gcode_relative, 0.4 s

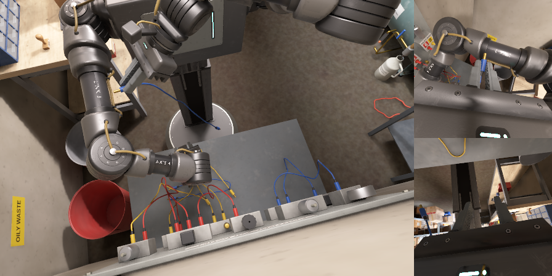R 350 -100 183, -67 -12 -73, 18 -98 0, 45. L 321 -159 620, 20 -76 -61, -96 -26 1, 10. Base. Camera 649 -33 1078, -33 4 -94, 22 97 -4

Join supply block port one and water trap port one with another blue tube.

T1 G91 G1 X0.1 Y2.1 Z0.2
T2 G91 G1 X0.0 Y0.0 Z0.0 A0.0 B0.0 C0.0 S0.4
